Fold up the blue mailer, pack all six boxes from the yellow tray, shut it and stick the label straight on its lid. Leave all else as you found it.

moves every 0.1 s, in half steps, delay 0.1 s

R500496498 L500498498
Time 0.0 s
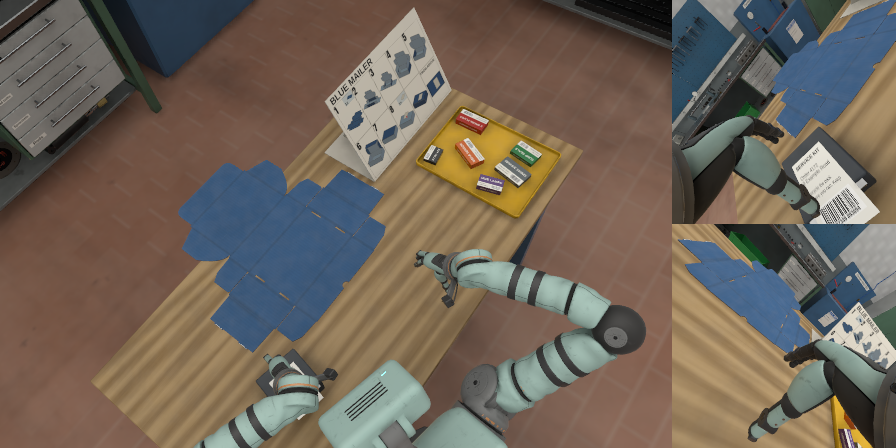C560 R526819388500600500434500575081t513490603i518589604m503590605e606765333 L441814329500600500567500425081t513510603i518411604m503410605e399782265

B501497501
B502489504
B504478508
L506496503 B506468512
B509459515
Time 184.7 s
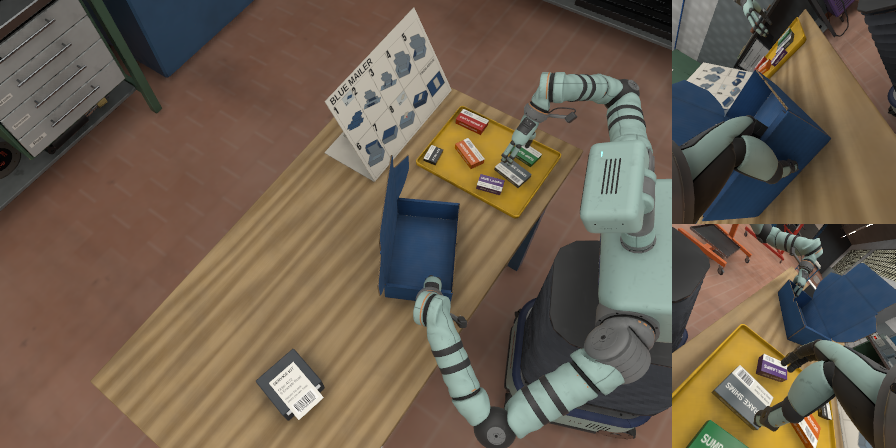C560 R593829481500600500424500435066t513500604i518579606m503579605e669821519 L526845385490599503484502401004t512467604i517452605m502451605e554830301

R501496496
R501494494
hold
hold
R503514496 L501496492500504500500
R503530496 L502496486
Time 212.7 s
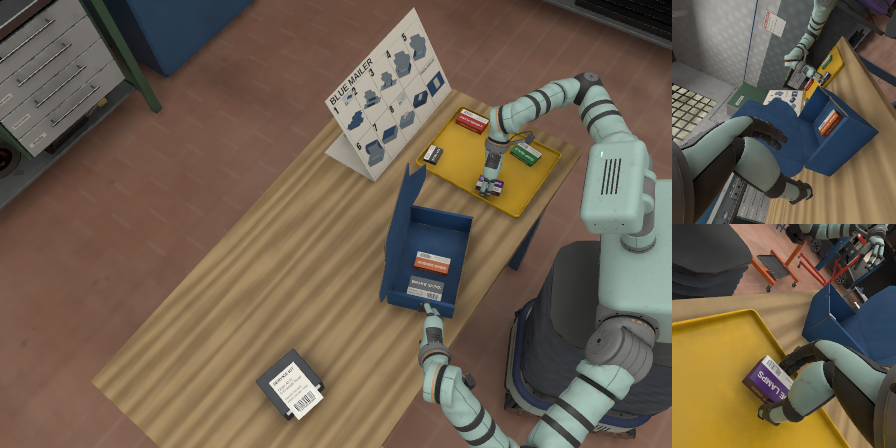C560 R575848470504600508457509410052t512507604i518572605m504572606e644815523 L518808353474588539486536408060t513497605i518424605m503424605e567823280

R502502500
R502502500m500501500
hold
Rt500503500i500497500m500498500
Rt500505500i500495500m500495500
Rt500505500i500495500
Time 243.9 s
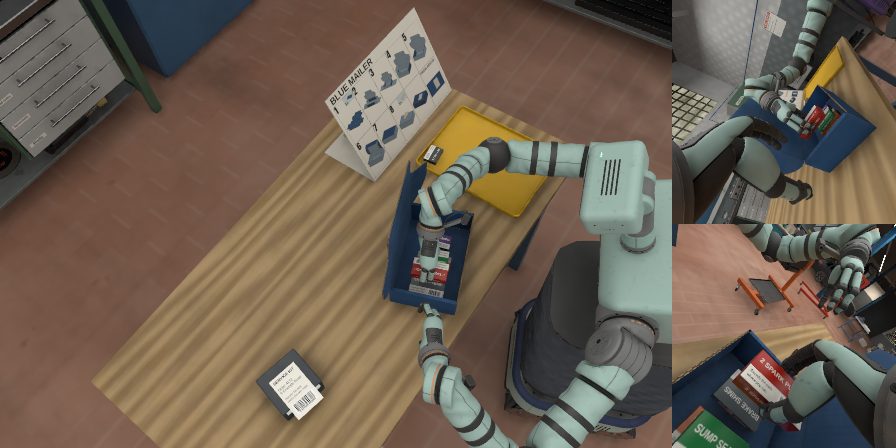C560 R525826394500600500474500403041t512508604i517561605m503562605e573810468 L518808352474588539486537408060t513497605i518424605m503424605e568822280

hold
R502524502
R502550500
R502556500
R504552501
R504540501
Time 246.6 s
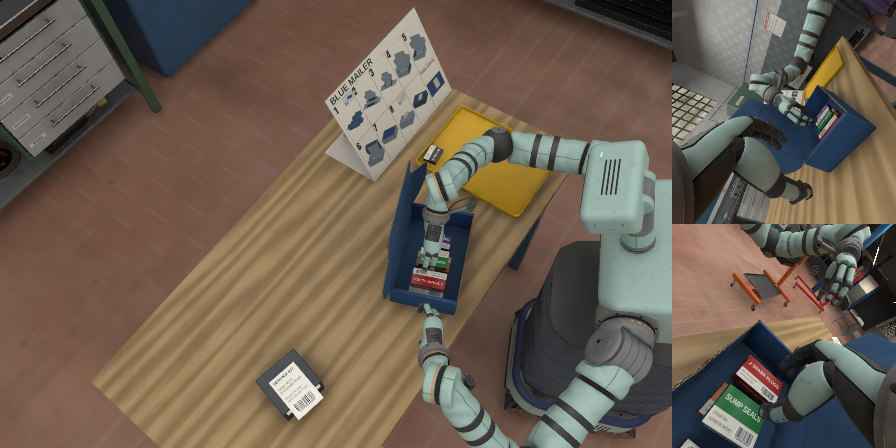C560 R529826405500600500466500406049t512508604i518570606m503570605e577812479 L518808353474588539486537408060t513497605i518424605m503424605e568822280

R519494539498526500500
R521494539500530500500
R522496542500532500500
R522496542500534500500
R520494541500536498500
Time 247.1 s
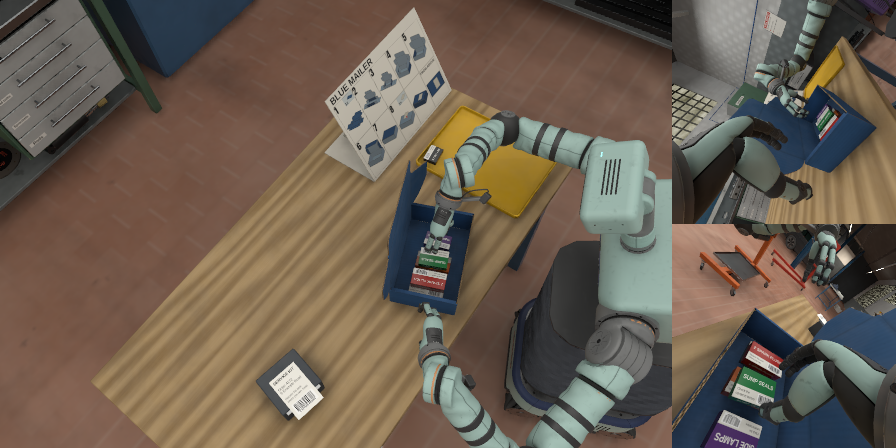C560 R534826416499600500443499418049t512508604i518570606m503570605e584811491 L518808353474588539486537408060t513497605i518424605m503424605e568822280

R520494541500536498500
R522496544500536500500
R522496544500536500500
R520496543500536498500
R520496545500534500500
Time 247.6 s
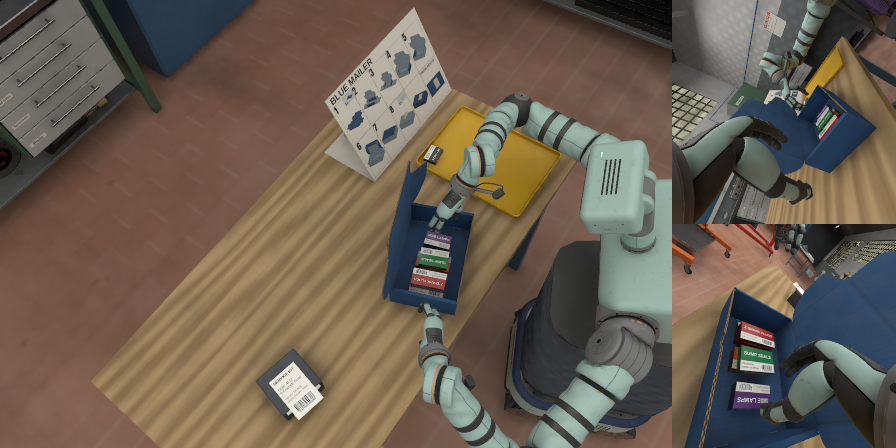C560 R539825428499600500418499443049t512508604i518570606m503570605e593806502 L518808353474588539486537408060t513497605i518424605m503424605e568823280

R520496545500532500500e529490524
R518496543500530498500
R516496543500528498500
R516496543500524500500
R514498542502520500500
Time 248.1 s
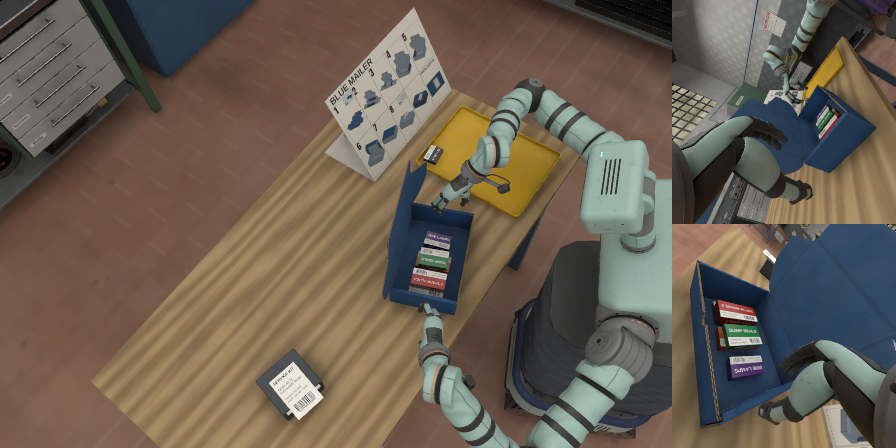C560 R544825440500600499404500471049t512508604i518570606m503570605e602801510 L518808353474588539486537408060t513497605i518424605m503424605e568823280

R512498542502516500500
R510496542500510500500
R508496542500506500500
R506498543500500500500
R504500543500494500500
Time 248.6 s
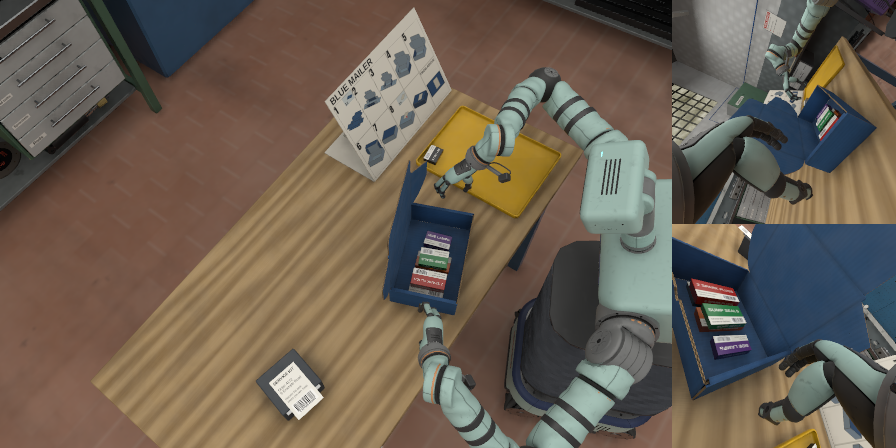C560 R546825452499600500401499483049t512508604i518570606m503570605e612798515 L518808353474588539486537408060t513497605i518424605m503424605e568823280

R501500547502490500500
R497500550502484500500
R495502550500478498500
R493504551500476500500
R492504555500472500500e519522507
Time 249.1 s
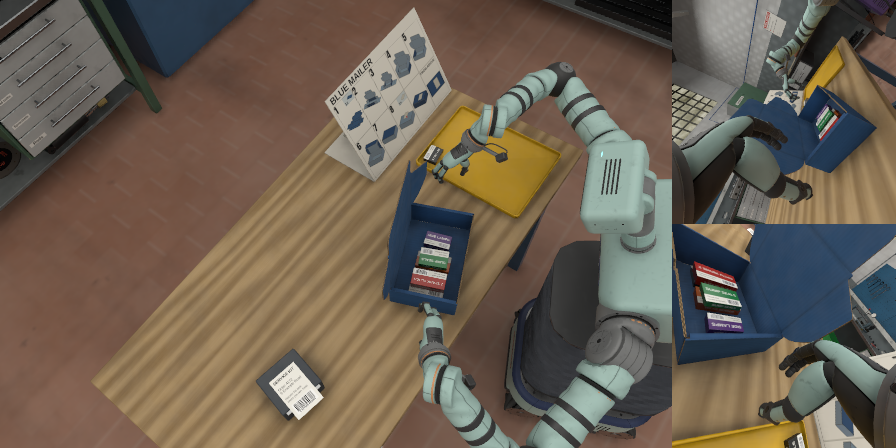C560 R546826465500600500404500471049t512508604i518570606m503570605e622800520 L518808353474588539486537408060t513497605i518424605m503424605e568823280

R490506555500468500500
R488506553500468500500
R488504553502466500500
R490506553502464500500
R489506551500466500500
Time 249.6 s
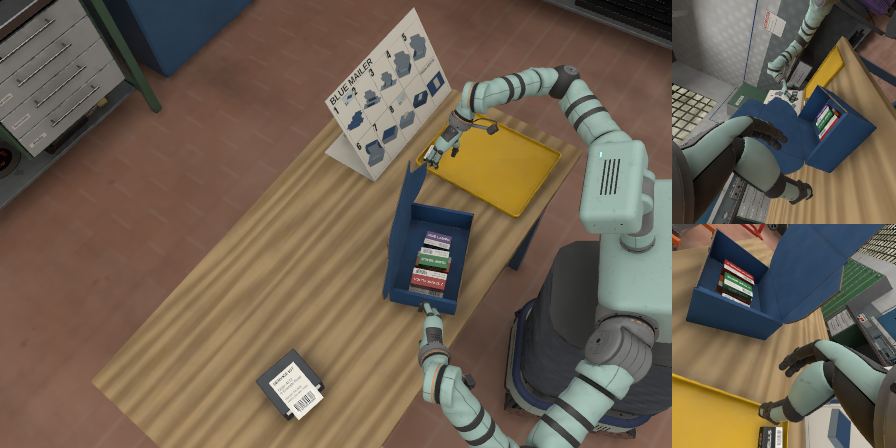C560 R542828480500600500417500444049t512508604i518570606m503570605e625804521 L518808353474588539486536408060t513497605i518424605m503424605e567823280

R489506547500466502500
R489504545502468502500
R490504541502472500500
R491504537502474500500
R493502533502478500500
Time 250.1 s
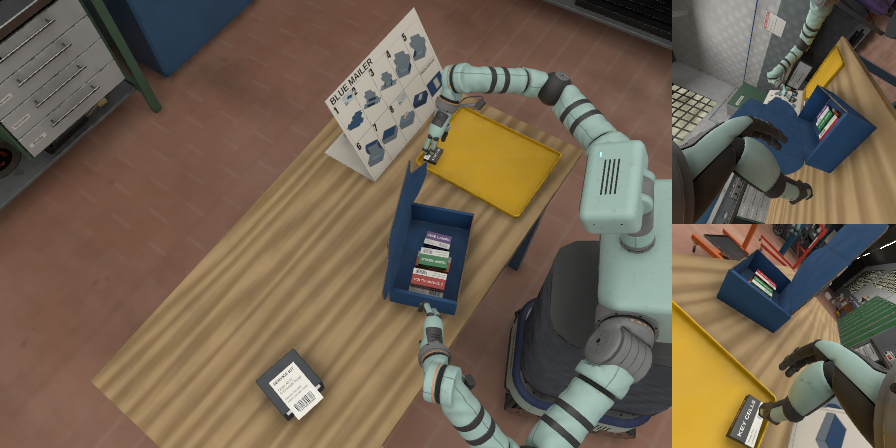C560 R539830492500600499437499422049t512508604i518570606m503570605e620808519 L518808353474588539486536408060t513497605i518424605m503424605e567823280

R496502528502484500500
R500498516502490500500
hold
hold
hold
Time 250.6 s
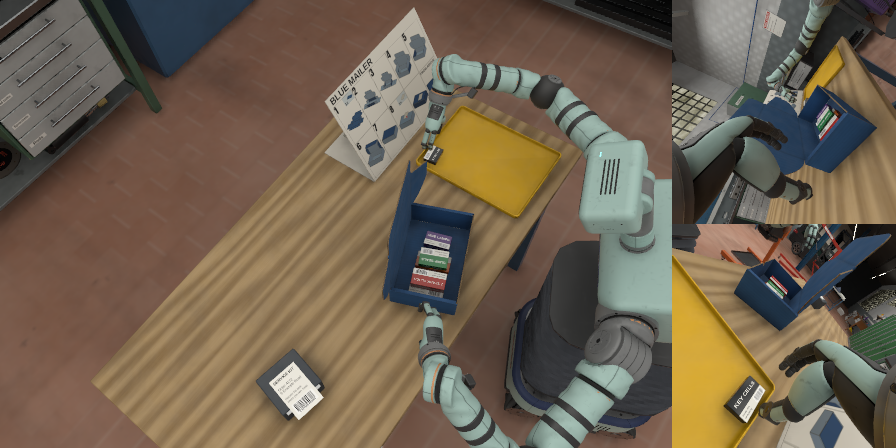C560 R537831500500600500451500413049t512508604i518570606m503570605e616809517 L518808353474588539486536408060t513497605i518424605m503424605e567823280

hold
R504520501t500498500i500503500m501503500
R506540501500502500500t500492500i500508500m501509500
R506548503t500491500i500509500
R506546501
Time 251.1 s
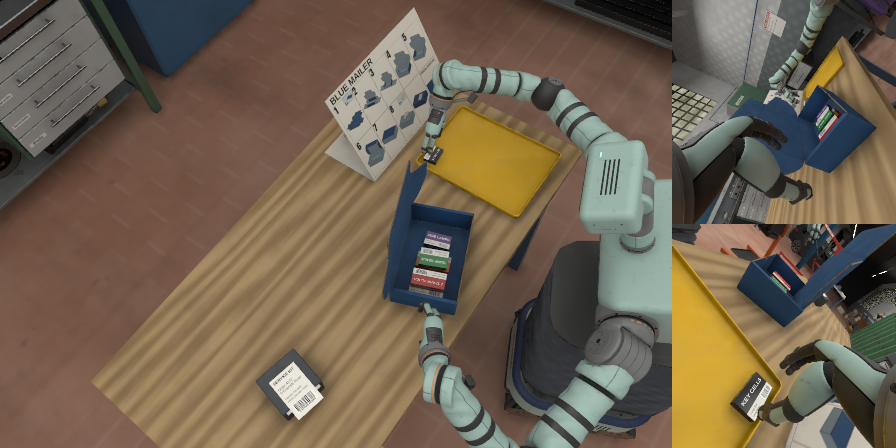C560 R537837500500600500450500414058t512504604i518575606m504575606e617811517 L518808353474588539486536408060t513497605i518424605m503424605e567823280

R504540501
R502536498
R502530498
R502522500
R502510500
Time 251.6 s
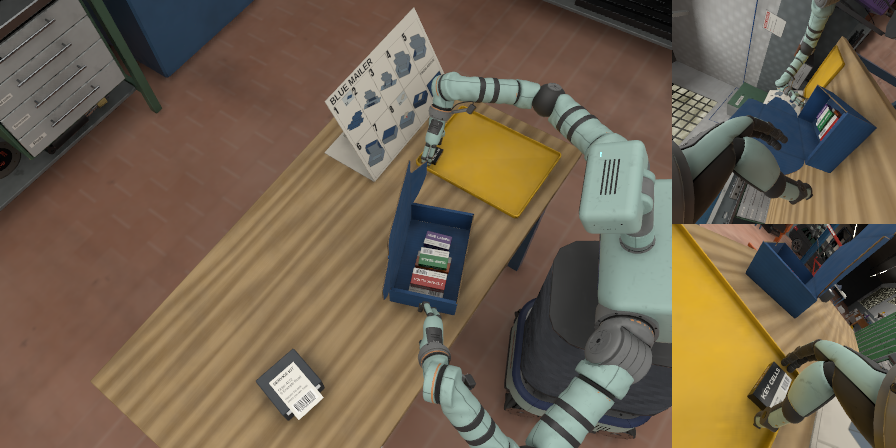C560 R538848500500600500450500414067t512499604i518579606m504578605e619817517 L518808353474588539486536408060t513497605i518424605m503424605e567823280

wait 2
R502498498
hold
R502498498
Rm499501500
R502498498
hold
Rm500502499
hold
Rt500506500i500497500m500495500
hold
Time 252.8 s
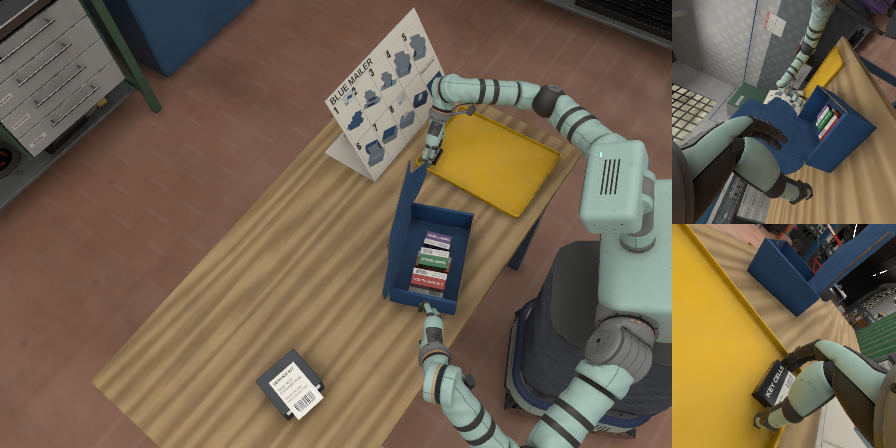C560 R538849500500600500450500414067t512499604i518579606m503579605e619818517 L518808353474588539486536408060t513497605i518424605m503424605e567823280

Rt500506500i500497499
Rt500506500i500497500m500495500
Rt500506500i500496500m500495500
Rt500505500i500494500m500495500
Rt500499500m500501500
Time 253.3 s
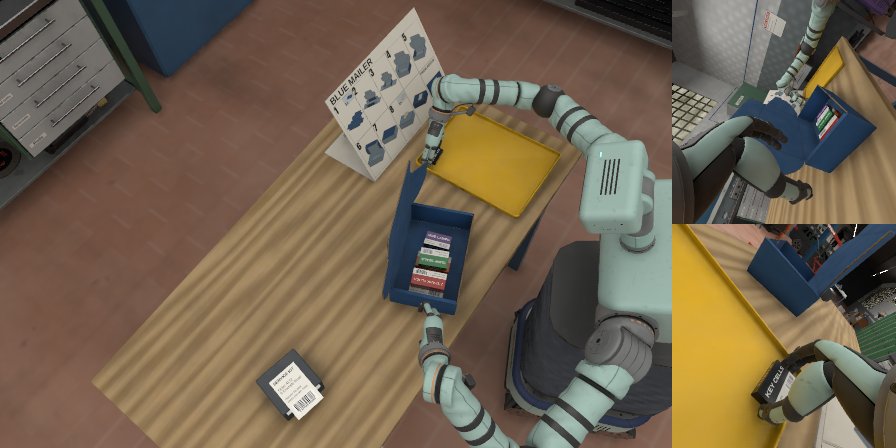C560 R538849500500600500450500414053t513507604i518573605m503572605e619818517 L518808353474588539486536408060t513497605i518424605m503424605e567823280

Rt500501500i500501500m500499500
Rt500508500i500498500m500498500
Rt501515499i500493500m500495499
Rt501518498i500489499m500494499
Rm500493499
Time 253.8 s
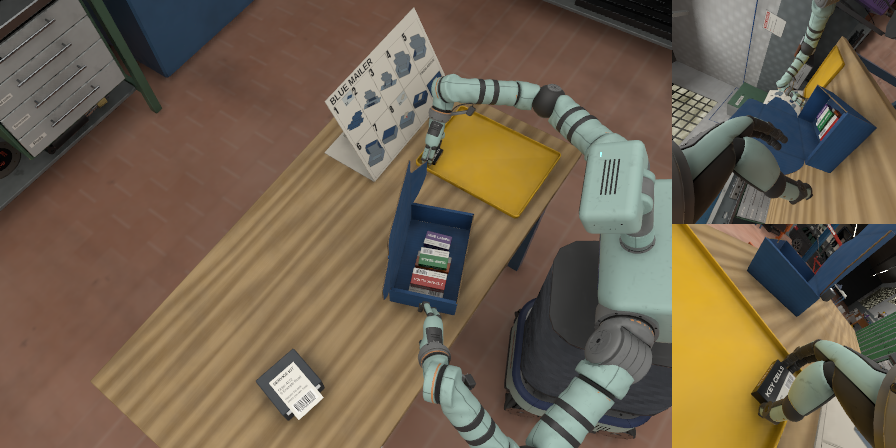C560 R538849500500600500450500414051t513508604i518572605m503572605e619818517 L518808353474588539486536408060t513497605i518424605m503424605e567823280

Rt501517498i500488499m500492499
hold
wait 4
R502482498
R502456498
R503446496500502500500
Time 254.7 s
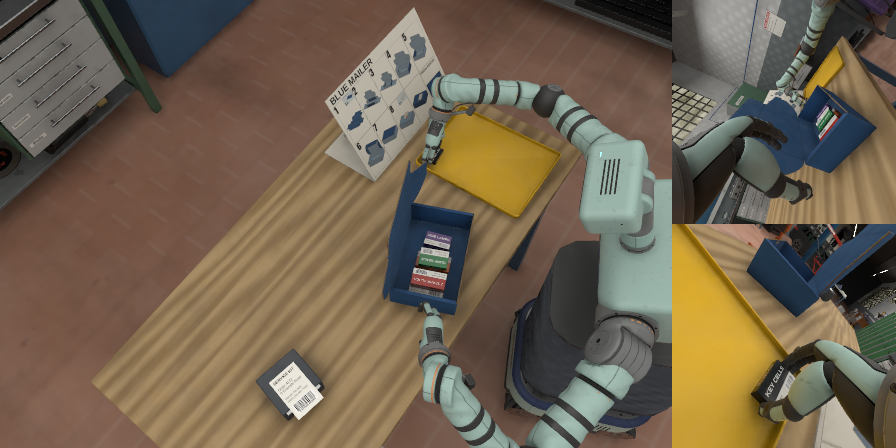C560 R538848500500600500450500414050t513509604i518571605m503571605e619817517 L518808353474589539486536408060t513497605i518424605m503424605e567823280

R505454491500504500500
R509462483500508500500
R510466473500514500500
R514468462498520500500
R517470454498524500500
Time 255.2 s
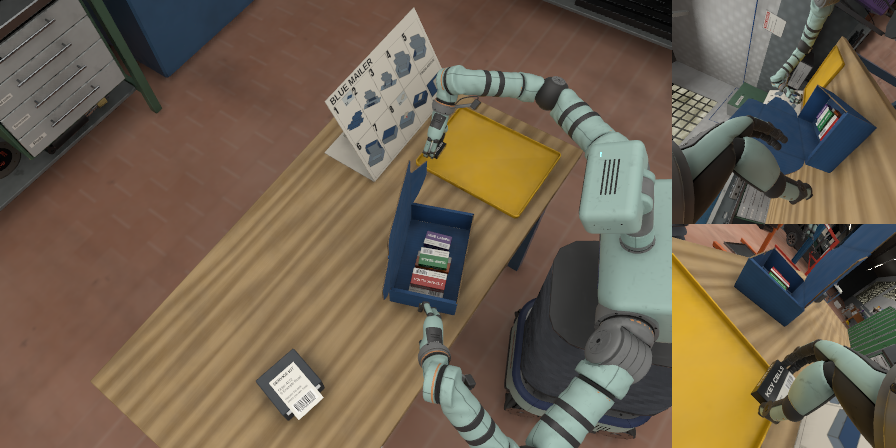C560 R539837496500600500444500417050t513509604i518571605m503571605e620812518 L518808353474589539486536408060t513497605i518424605m503424605e567823280

R518472446500528500500
R519474440500532500500
R517474436498534502500
R518476434498536502500
R518480432498536500500
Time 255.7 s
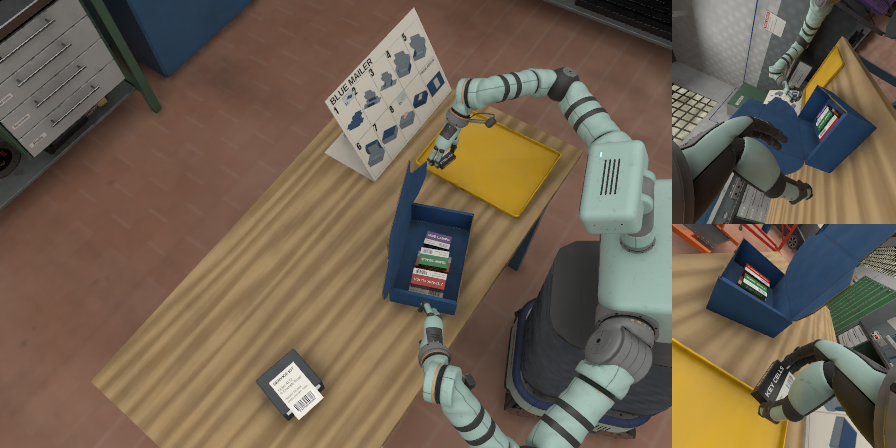C560 R543830481500600500423500436050t513509604i518571605m503571605e626806521 L518808353474588539486536408060t513497605i518424605m503424605e567823280

R514482429498538500500
R512484431498538500500
R510486433498536500500
R505488436500534500500
R501492439500532500500
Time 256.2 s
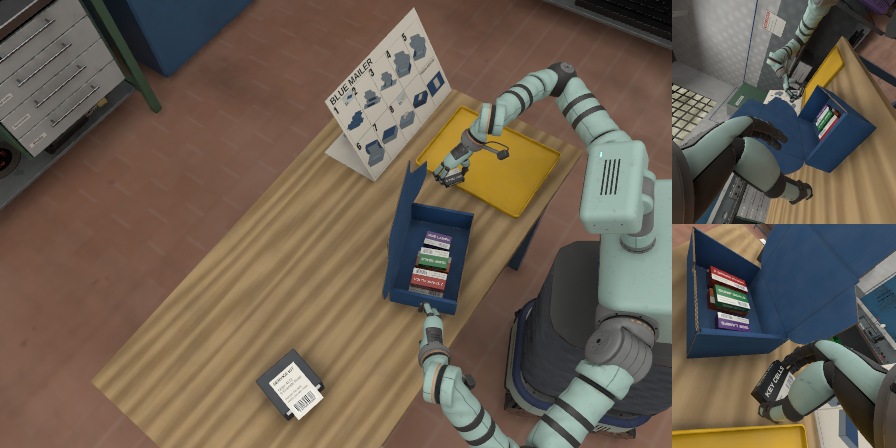C560 R546826464500600500407500465050t513509604i518571605m503571605e621800519 L518808353474589539486536408060t513497605i518424605m503424605e567823280

R496494443498530500500t500518498m501493499
R490496442498530500500
R481498439500530502500
R473500435500530502500
R471500435500530500500
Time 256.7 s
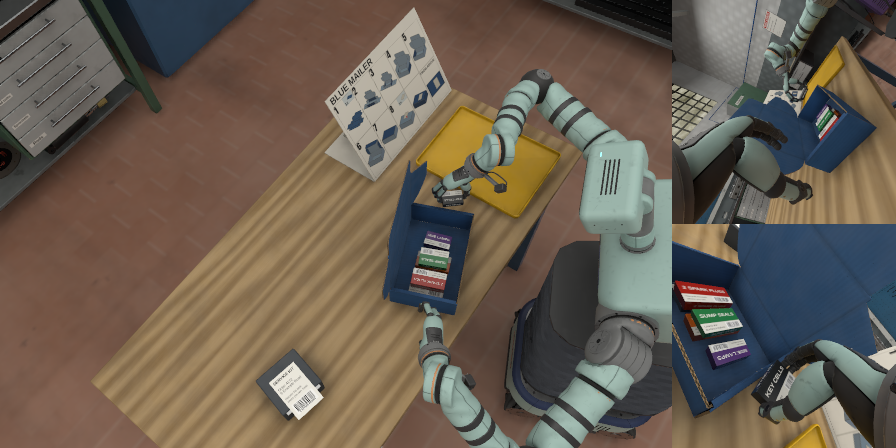C560 R545825447500600500400500494050t513509604i518571605m504571605e603796510 L518808353474589539486536408060t513497605i518424605m503424605e567823280

R471500437500530500500
R472498441498526502500
R477498450498522502500e452494441
R486500468500516502500
R496498487500508502500
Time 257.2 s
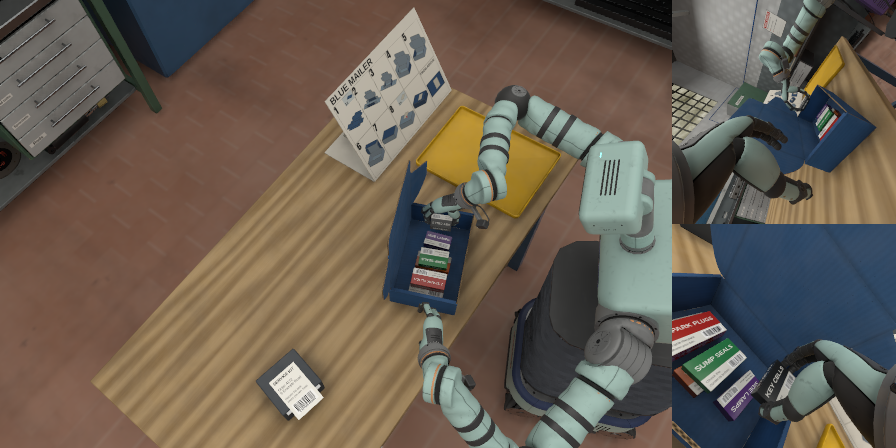C560 R535826428500600500403500523050t512509604i518571605m504571605e585790493 L518808352474588539486536408060t513497605i518424605m503424605e567822280

hold
hold
hold
hold
hold
R504496503
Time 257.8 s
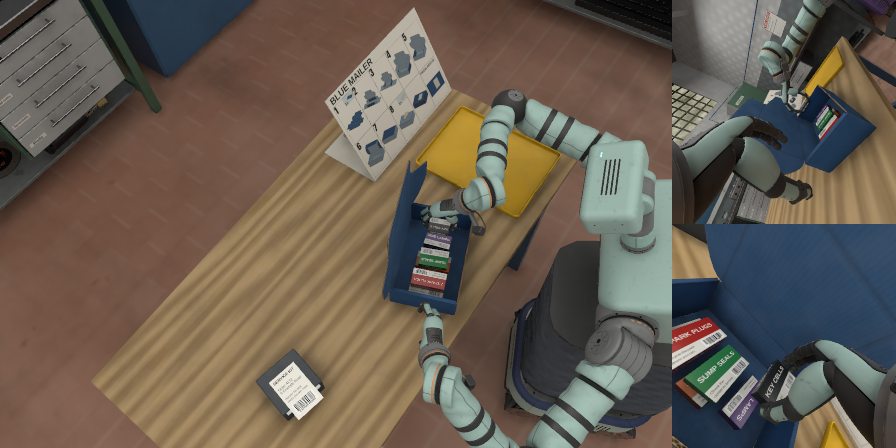C560 R534826426500600500404500527050t512509604i518571605m504571605e584790490 L518808353474588539486537408060t513497605i518424605m503424605e568823280

hold
hold
Rt502518498
hold
R502500500
R502524500
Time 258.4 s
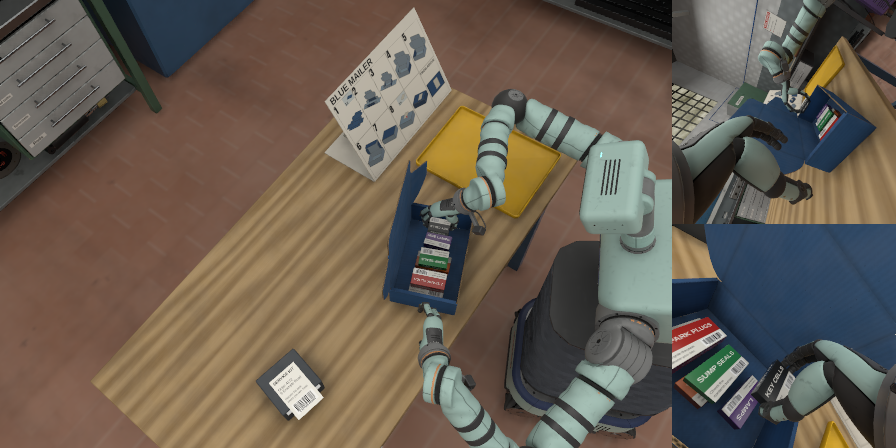C560 R534826427500600500404500527050t513509604i518571605m504571605e584790491 L518808353474588539486537408060t513497605i518424605m503424605e568823280

R502548502
R502556502
R502552502
R504540501
R504526501
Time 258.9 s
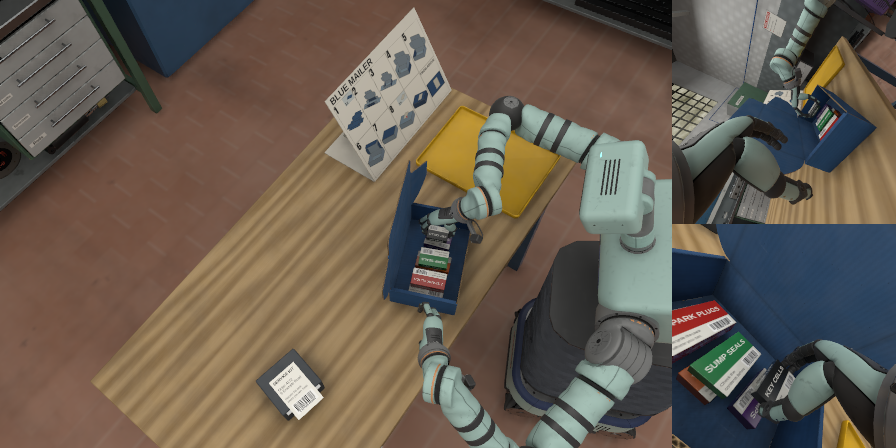C560 R534838427500600500404500527050t513509605i518571605m504571605e583798491 L518808353474588539486536408060t513497605i518424605m503424605e568823280

R504518501
R504512501
R502506500
hold
hold
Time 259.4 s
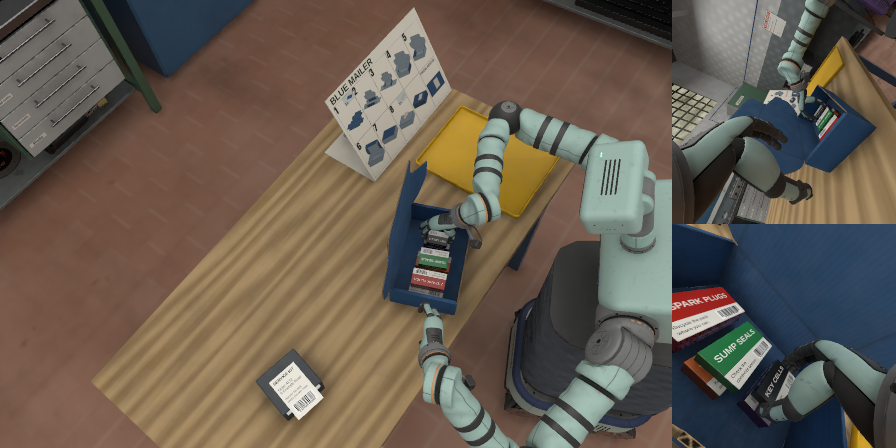C560 R534844427500600500404500527050t513509605i518571605m504571605e583801491 L518808353474588539486536408060t513497605i518424605m503424605e568823280

R504496503
Rt501513499i499492500m500495500
Rt500505500i500497500m500498500
Rt500499500i500501500m500501500
Rt500499500i500501500m500501500
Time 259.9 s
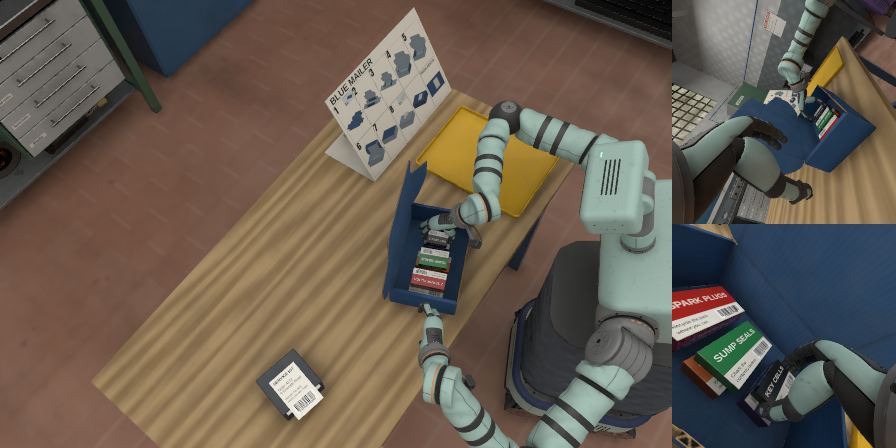C560 R534844427500600500404500527050t513508605i518571605m504571606e583801491 L518808353474588539486536408060t513497605i518424605m503424605e568823280

Rt500499500i500502500m500502500
Rt500498500i500502500m500502500
Rt500496500i500504500m500504500
Rt500497500i500503500m500503500
Ri500501500m500501500
hold
R502494500
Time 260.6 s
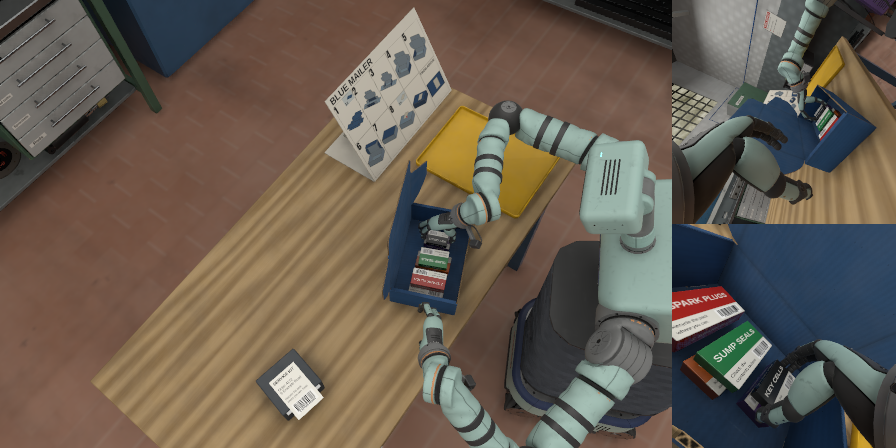C560 R534844427500600500404500527060t513503605i518576605m504576606e583801491 L518808353474588539486536408060t513497605i518424605m503424605e568823280

R502474500
R504454501
R504466501
hold
R502496500
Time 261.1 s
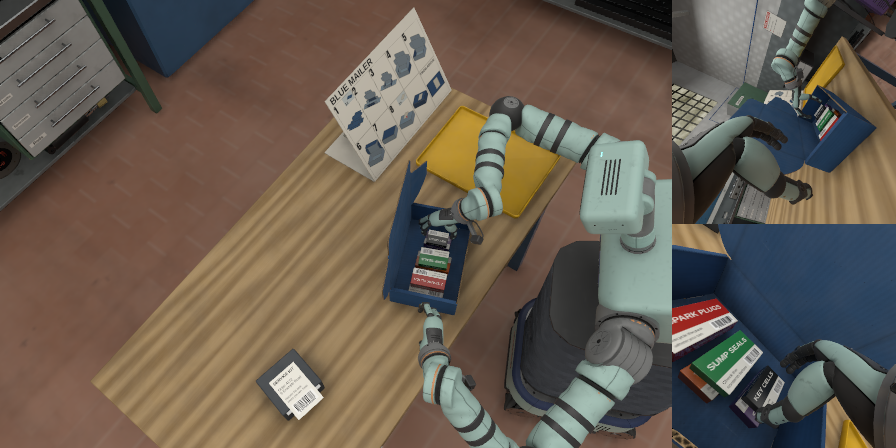C560 R535838427500600500404500527060t513503605i518576605m504576606e583797491 L518808352474588539486537408060t513497605i518424605m503424605e568822280

hold
R502494500
R504484501e504488499 L506484501e503482496
R506468501e512460498 L506466501502500502500e511456492
R506452501500500502500e519440495 L508452499e515440494
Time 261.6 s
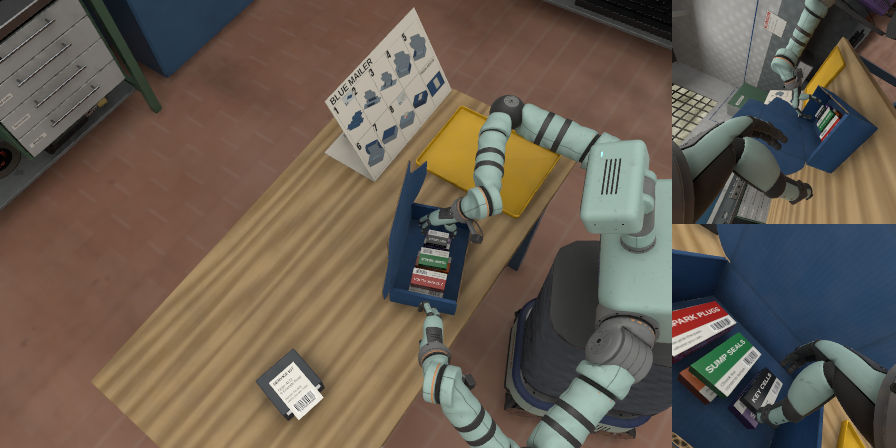C560 R534836427500600500404500527060t513503605i518576605m504576606e584795491 L518806353474588539486537408060t513497605i518424605m503424605e568821279

R506444501e521434493 L508444499e512434498
R504444501e520438491 L506444501e508434501
R502452502e517448492 L500452502e507442505
R500460502e517454492 L500458502e507450507
R500458502e515454492 L500456502e507450507
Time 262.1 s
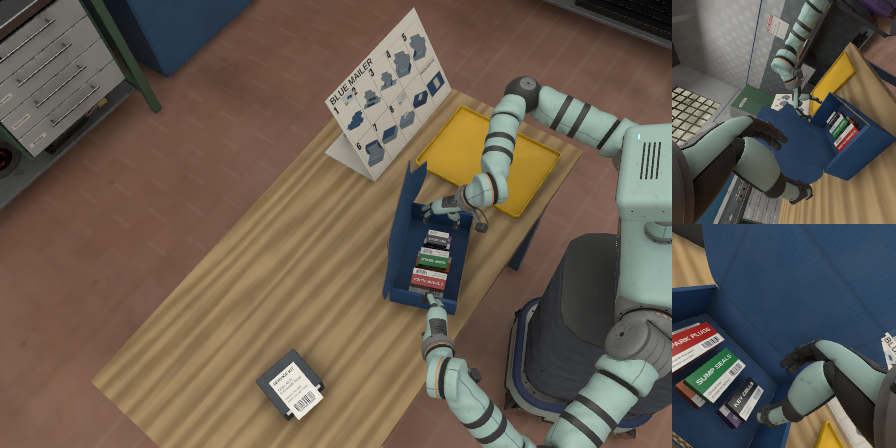C560 R535821426499600500404499527060t513503605i518576605m504576606e589777489 L519791352474588540486537408060t513497605i518424605m503424605e572803278

R502458502e515456492 L502458502e505452507
R504462503e513462492 L502462500e505456507
R502464500e511464492 L502464500e505458507
R500470502e511468492 L500470502e505462509
R502482502500500500500e509478491 L499480504498500500500e505468509
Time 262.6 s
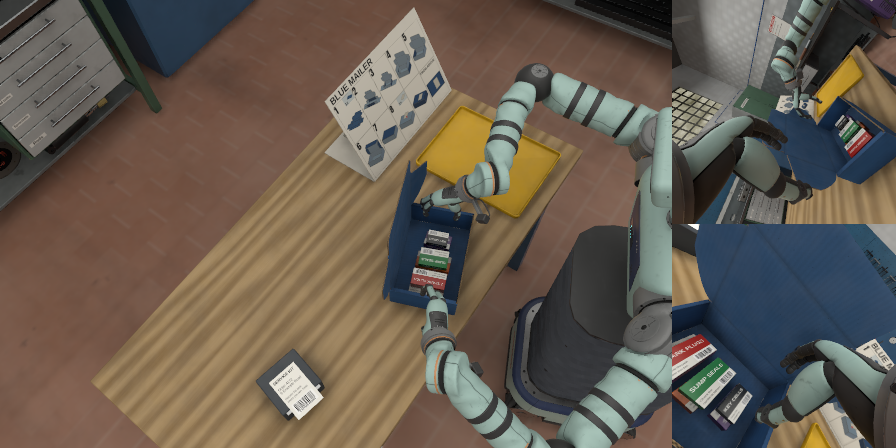C560 R535811426499600500404499527060t513503605i518576605m504576606e593764487 L518781352474588540486537408060t513497605i518424605m503424605e575790279

R502494502500500498500 L500492502e501484506
L502500502500500500500
hold
hold
hold
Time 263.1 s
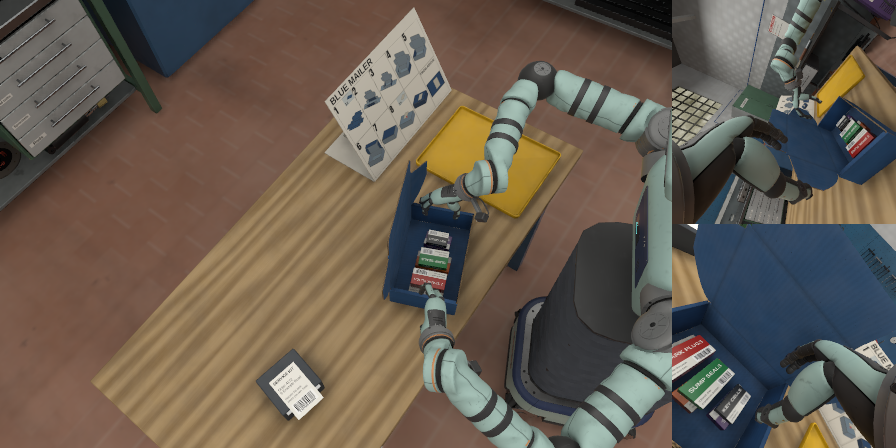C560 R534811427500600500404500527060t513503605i518576605m504576606e594762486 L518781353474588539486537408060t513497605i518424605m503424605e576786279

R507486507499492506500 L501494535
R508480513501482508500 L494496570500498500500
R510478518501478508500 L487496591
R510476518501476510500 L487498593500498500500
R509472520500474512500 L489500577
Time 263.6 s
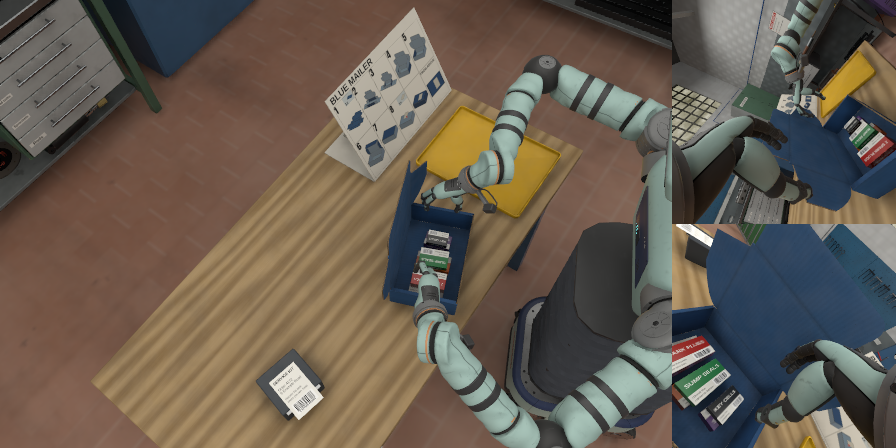C560 R535807429494600500401494513060t513503605i518576605m504576606e598762491 L515781368475589539487537408060t513497605i518424605m503424605e569786287

R510470518500472512500 L492498557
R512468518502472514500 L493496533
R512470518502470514500 L494498515502500502500
R511470520500468512500 L495498509499504504500
R511468522500468514500 L495498507497506506500
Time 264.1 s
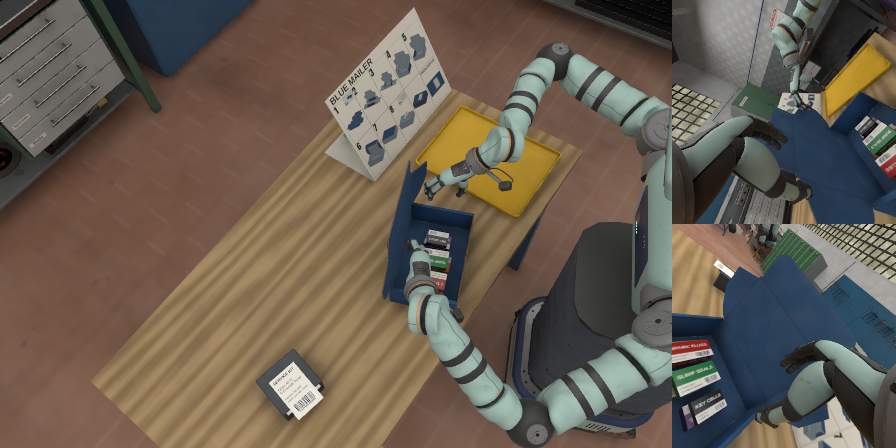C560 R537800434483599499402483489060t513503605i518576605m504576606e607763501 L512782379474588539487537408060t513497605i518424605m503424605e564787297

R511470522500468516500 L495500507497508508500
R511470522500468514500 L495500507497510510500
R511468522502468514500 L495498505497512510500
R509470520502468514500 L497498504495514509500
R509472520502466514500 L498498502494516511500
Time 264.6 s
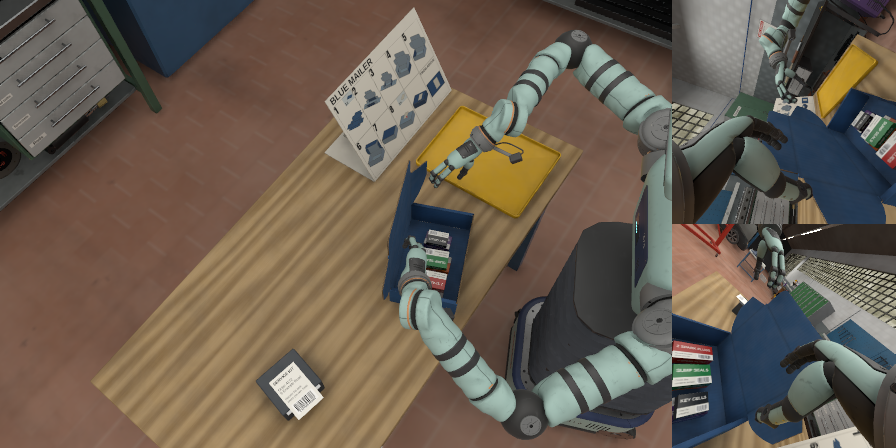C560 R539791440469595492415469456060t513503605i518576605m504576606e619763510 L510782381471588539475532409060t513497605i518424605m503424605e562786300

R509474522502466512500 L498498502494518513500
R507474521502468512500 L498498502494518513500
R505476519504470513500 L498498502494518513500
R503478519506470513500 L498498502494518513500
R502482516506470511500 L498500500494520515500
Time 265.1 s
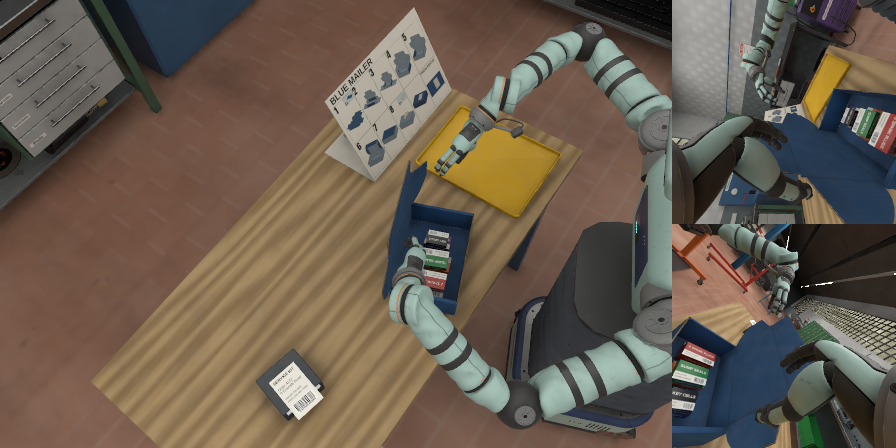C560 R540785446462591484437462432060t513503605i518576605m504576606e628762514 L509783382468586539456523413060t513497605i518424605m503424605e559785305

R500482514506472511500 L498500498494520515500
R500486514506474511500 L498498500492518513500
R498490512507476509500 L498500500492518513500
R494492511509476509500 L498500500494520513500
R491496509511478510500 L498500498494518513500
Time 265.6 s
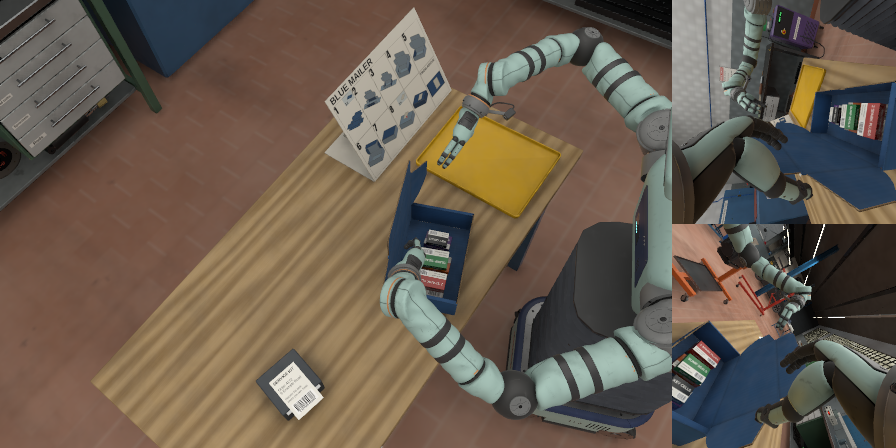C560 R539782449458588480458461418060t513503605i518576605m504576606e628766514 L507784382464584540440512421060t513497605i518424605m503424605e558782309

R487498504513478510500 L498500498494516513500
R484500502516476512500e472508486 L498500500494516511500
R478500501518476517500 L496502499494514511500
R476500499518478517500 L496502499495512509500
R474502498516480516500 L496502499497512508500
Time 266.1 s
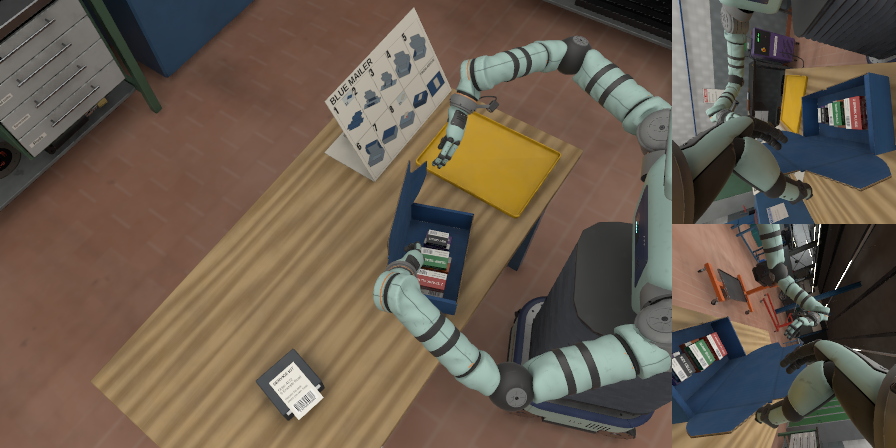C560 R534782451451585481485470406060t513503605i518576605m504576606e621769511 L506785382461582542426499433060t513497605i518424605m503424605e556780312

R474504498514482516500 L496502499497510508500
R476504499514484514500 L496502499497506506500
R478506499511488510500 L496502501497504504500
R482508499507494507500 L496506501500504502500
R486518502503498505500 L494516501500502502500
